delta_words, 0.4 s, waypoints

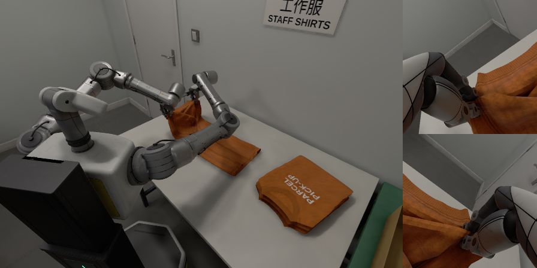R -55 649 1147, -4 100 5, -70 -7 71, 0, tips 17 42 135, 26 53 136, 7 54 136, -12 52 132. L -207 649 1001, -5 100 5, 70 7 -71, 1, tips 17 -40 135, 26 -56 136, 10 -59 137, -11 -51 131. Base. Camera 792, -1 63 78, 100 2 0

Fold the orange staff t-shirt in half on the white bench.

R right 2 up 2 near 1 tipaway 0t506543477i493477489m498485492r500500500 L right 2 up 1 near 2 tipaway 0 close 1t506458478i492526487m496516492r500500500 B500500500
